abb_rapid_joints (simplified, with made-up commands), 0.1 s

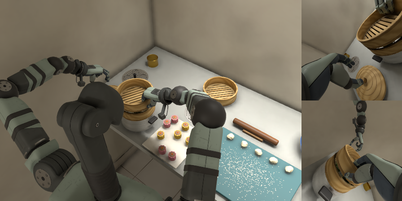R joints 127 -8 24 80 -36 -11 -43, 519 157 152, 6 37 -93, 18 91 37, 2, tips 12 31 104, 17 46 105, 4 45 105, -11 45 102. L joints 154 58 12 91 21 -25 -74, 550 401 161, 12 -6 -99, -90 42 -14, 44, tips 12 -11 104, 20 -68 105, 5 -68 105, -8 -34 55. Torso joints 629. Base. Camera -178 -291 1022, 60 36 -72, 46 -89 -7
T_ROB_R: MoveAbsJ [126.6,-8.3,23.9,80.0,-36.3,-11.3,-42.6], v10, fine, tool0;
T_ROB_R: g_MoveTo 2.0;
T_ROB_R: Set_thumb [12.3,30.8,104.4];
T_ROB_R: Set_index [16.8,46.4,105.1];
T_ROB_R: Set_middle [3.5,44.5,104.9];
T_ROB_R: Set_ring [-10.8,45.0,101.8];
T_ROB_L: MoveAbsJ [154.1,57.9,11.6,91.3,20.7,-24.9,-74.3], v10, fine, tool0;
T_ROB_L: g_MoveTo 44.0;
T_ROB_L: Set_thumb [12.4,-11.1,104.4];
T_ROB_L: Set_index [19.5,-67.5,104.9];
T_ROB_L: Set_middle [5.3,-67.9,104.5];
T_ROB_L: Set_ring [-8.2,-33.7,55.2];
Set_torso [629.2];
Set_base [0.0,0.0,0.0];

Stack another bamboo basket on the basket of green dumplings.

T_ROB_R: MoveAbsJ [125.7,-8.6,23.5,80.2,-36.3,-10.6,-43.3], v50, fine, tool0;
T_ROB_R: g_MoveTo 0.0;
T_ROB_R: Set_thumb [12.0,45.0,99.3];
T_ROB_R: Set_index [16.7,38.1,101.9];
T_ROB_R: Set_middle [3.7,42.1,104.0];
T_ROB_R: Set_ring [-10.5,43.0,100.8];
T_ROB_L: MoveAbsJ [154.2,57.9,11.6,91.4,20.7,-24.8,-74.3], v10, fine, tool0;
T_ROB_L: Set_thumb [12.2,-11.4,104.4];
T_ROB_L: Set_index [19.5,-67.7,104.9];
T_ROB_L: Set_middle [5.3,-68.1,104.5];
T_ROB_L: Set_ring [-8.2,-33.6,55.3];
Set_base [0.0,0.1,0.0];
